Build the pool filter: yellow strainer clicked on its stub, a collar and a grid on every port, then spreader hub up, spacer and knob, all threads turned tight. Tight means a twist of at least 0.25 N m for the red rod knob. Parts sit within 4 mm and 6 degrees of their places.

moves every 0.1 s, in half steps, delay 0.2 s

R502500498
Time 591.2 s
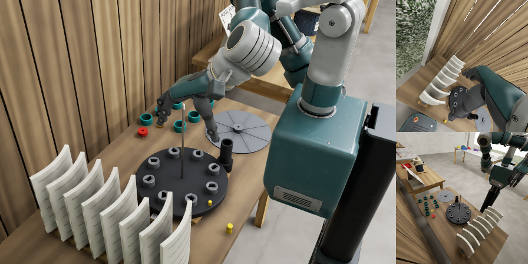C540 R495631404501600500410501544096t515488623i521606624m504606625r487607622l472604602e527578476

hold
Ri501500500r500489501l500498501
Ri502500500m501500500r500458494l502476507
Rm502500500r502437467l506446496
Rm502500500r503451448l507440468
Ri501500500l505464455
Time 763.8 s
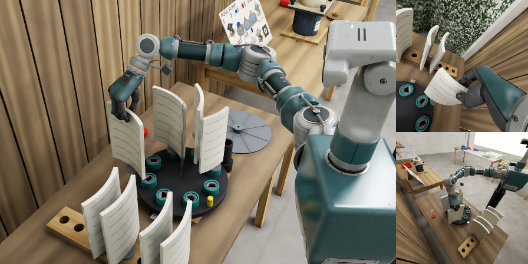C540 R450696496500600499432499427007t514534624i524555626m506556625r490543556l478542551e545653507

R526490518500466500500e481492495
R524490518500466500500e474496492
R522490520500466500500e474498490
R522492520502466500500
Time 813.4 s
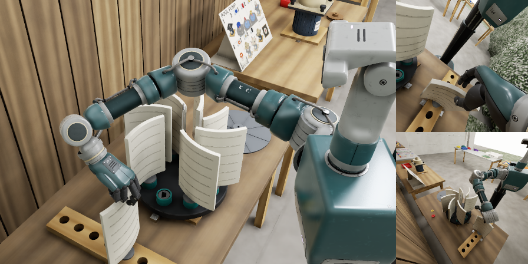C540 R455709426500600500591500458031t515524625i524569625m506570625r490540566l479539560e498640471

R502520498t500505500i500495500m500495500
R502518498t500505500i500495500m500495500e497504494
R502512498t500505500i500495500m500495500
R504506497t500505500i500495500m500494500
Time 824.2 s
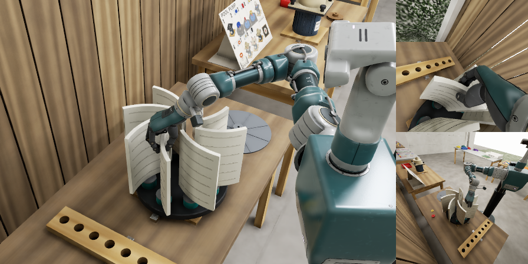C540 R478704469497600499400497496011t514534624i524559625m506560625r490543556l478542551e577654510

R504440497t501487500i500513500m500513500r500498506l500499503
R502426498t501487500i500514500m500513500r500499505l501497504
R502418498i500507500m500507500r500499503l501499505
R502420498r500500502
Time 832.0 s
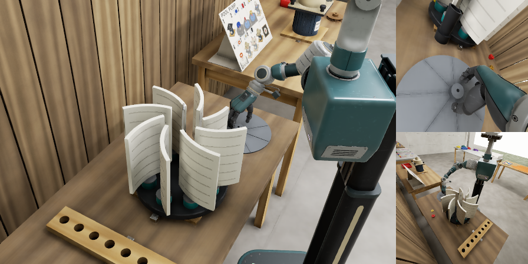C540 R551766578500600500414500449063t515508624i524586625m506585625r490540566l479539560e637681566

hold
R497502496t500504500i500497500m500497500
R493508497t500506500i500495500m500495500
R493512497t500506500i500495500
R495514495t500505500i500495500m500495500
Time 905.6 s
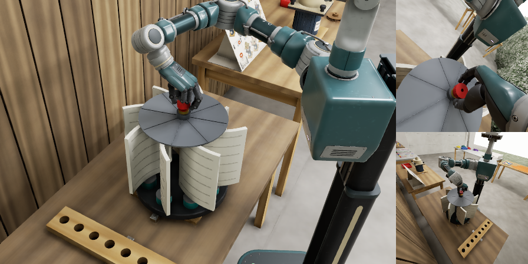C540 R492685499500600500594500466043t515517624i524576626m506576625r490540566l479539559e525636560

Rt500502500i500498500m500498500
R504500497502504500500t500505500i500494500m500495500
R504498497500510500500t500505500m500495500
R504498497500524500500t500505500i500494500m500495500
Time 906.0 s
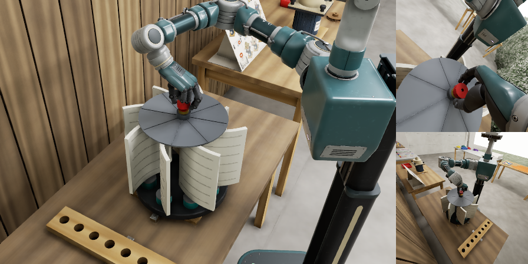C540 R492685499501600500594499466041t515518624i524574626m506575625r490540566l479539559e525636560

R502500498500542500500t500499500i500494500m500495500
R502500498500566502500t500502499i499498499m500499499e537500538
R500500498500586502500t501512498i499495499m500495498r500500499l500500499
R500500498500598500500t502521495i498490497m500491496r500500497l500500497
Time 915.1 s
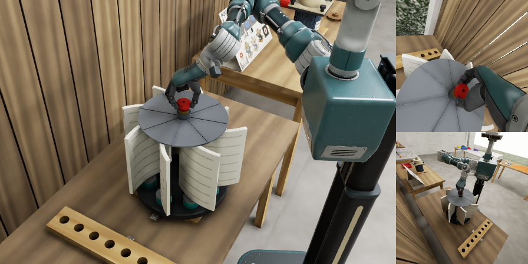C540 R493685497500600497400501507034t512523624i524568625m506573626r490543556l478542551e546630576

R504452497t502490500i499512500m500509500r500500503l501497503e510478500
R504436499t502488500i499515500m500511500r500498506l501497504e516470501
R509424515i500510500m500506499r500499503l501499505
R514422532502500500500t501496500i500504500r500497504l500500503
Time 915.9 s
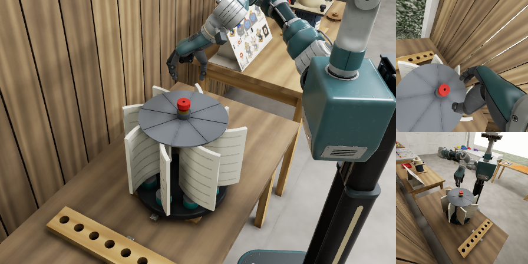C540 R496662506500600499400501508062t515509624i524585625m507585625r490539564l479539558e554624578

R521488527l501500501
R513502514502498500500
R505506503
hold
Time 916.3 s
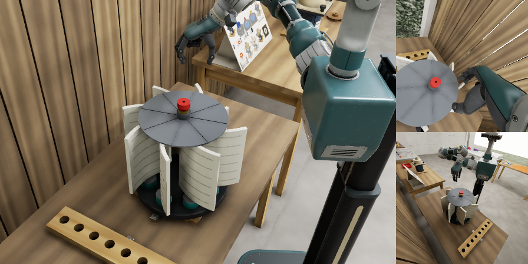C540 R501656514500600500400501507062t515509624i524585625m507585625r490540566l479539559e563627583

hold
hold
hold
hold
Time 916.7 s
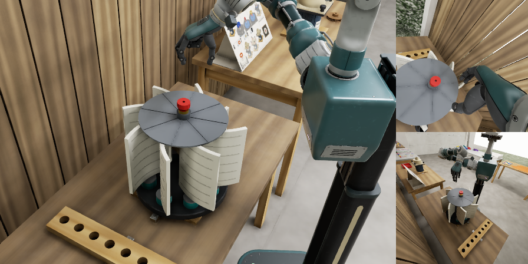C540 R501657514501600500400501506062t515509624i524585625m507585625r490540566l479539559e564628583

hold
hold
hold
hold
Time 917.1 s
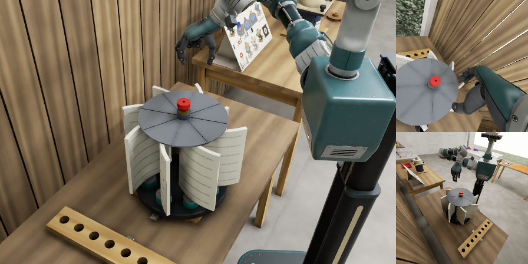C540 R501657514501600500400501506062t515509624i524585625m507585625r490540566l479539559e564628583

hold
hold
hold
hold
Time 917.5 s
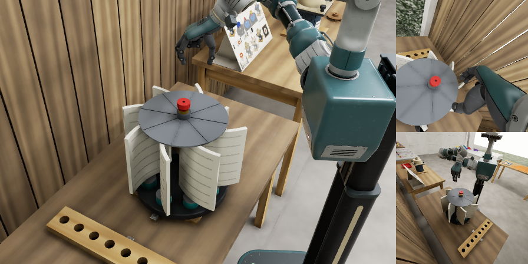C540 R501657514501600500400501506062t515509624i524585625m507585625r490540566l479539559e564628583

done
